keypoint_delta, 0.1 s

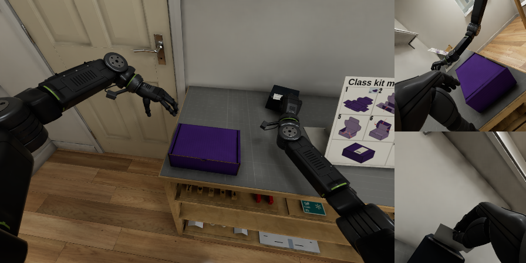R 348 418 576, 20 45 87, 24 -88 41, 0, tips 12 36 104, 17 43 106, 3 45 105, -10 43 101, -23 42 92. L -127 395 467, 21 98 -4, -96 21 17, 81, tips 13 10 103, 18 -89 104, 3 -90 105, -10 -90 102, -23 -87 86. Base. Head 6 46. Camera 531, 0 72 69, 100 0 0

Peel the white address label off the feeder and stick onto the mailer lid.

R482479471500500501500500501t502512495i499491496m500497498r500499500l500500500 L501501502t500500500i500500500m500499499l500499500 B500500500
